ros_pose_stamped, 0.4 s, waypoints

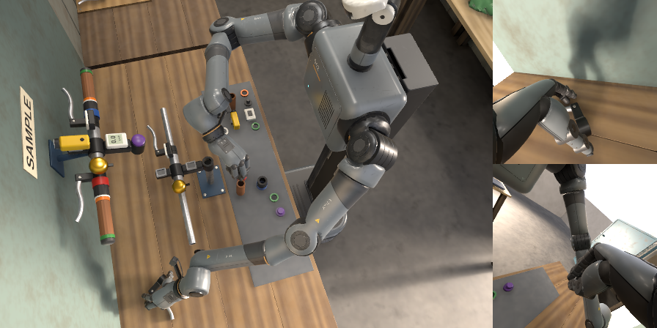R 397 126 1180, -10 36 -93, -47 80 36, 0, tips 16 40 122, 24 52 124, 6 50 124, -13 41 60. L 731 339 876, 22 -46 -86, -84 -54 7, 92, tips 17 8 123, 29 -101 125, 6 -101 125, -13 -40 66. Base. Camera 521 539 2210, -13 -39 -91, -97 25 3
right_pose: {position: {x: 0.3967, y: 0.1257, z: 1.1803}, orientation: {x: 0.249, y: -0.950, z: -0.189, w: 0.002}}
right_gripper: {position: 0.0000}
right_thumb: {thumb_x: 0.0163, thumb_y: 0.0397, thumb_z: 0.1224}
right_index: {index_x: 0.0239, index_y: 0.0515, index_z: 0.1244}
right_middle: {middle_x: 0.0056, middle_y: 0.0500, middle_z: 0.1241}
right_ring: {ring_x: -0.0134, ring_y: 0.0414, ring_z: 0.0598}
left_pose: {position: {x: 0.7305, y: 0.3389, z: 0.8758}, orientation: {x: 0.851, y: -0.454, z: 0.213, w: 0.156}}
left_gripper: {position: 0.0922}
left_thumb: {thumb_x: 0.0166, thumb_y: 0.0076, thumb_z: 0.1234}
left_index: {index_x: 0.0286, index_y: -0.1011, index_z: 0.1250}
left_middle: {middle_x: 0.0056, middle_y: -0.1012, middle_z: 0.1247}
left_ring: {ring_x: -0.0131, ring_y: -0.0405, ring_z: 0.0664}
base: {forward: 0.0000, left: 0.0000, turn_left: 0.000}

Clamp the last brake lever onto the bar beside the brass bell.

right_pose: {position: {x: 0.3969, y: 0.1259, z: 1.1802}, orientation: {x: 0.249, y: -0.950, z: -0.189, w: 0.002}}
right_thumb: {thumb_x: 0.0164, thumb_y: 0.0407, thumb_z: 0.1221}
right_index: {index_x: 0.0238, index_y: 0.0499, index_z: 0.1246}
right_middle: {middle_x: 0.0056, middle_y: 0.0496, middle_z: 0.1240}
right_ring: {ring_x: -0.0133, ring_y: 0.0412, ring_z: 0.0605}
left_pose: {position: {x: 0.7302, y: 0.3392, z: 0.8750}, orientation: {x: 0.851, y: -0.453, z: 0.212, w: 0.157}}
left_gripper: {position: 0.0778}
left_thumb: {thumb_x: 0.0168, thumb_y: -0.0020, thumb_z: 0.1236}
left_index: {index_x: 0.0282, index_y: -0.0945, index_z: 0.1252}
left_middle: {middle_x: 0.0056, middle_y: -0.0936, middle_z: 0.1245}
left_ring: {ring_x: -0.0133, ring_y: -0.0405, ring_z: 0.0665}
